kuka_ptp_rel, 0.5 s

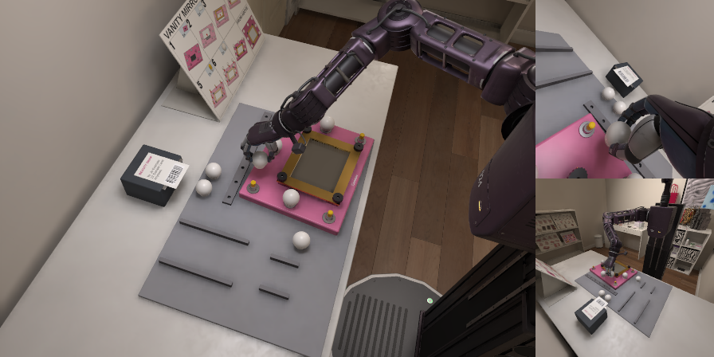R joints 87 36 -114 96 44 -47 74, 565 -96 116, 0 0 -100, 98 19 0, 31, tips 13 16 104, 21 60 105, 5 60 105, -8 36 47, -18 35 43. Torso joints 723. Base. Camera 374 517 943, 15 -55 -82, -95 -32 4

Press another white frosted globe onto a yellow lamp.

PTP_REL {A1 2.95, A2 14.81, A3 -4.60, A4 -0.36, A5 8.13, A6 12.65, A7 -18.53}
GRIP(16.1)
SET_torso({t1 4.6})
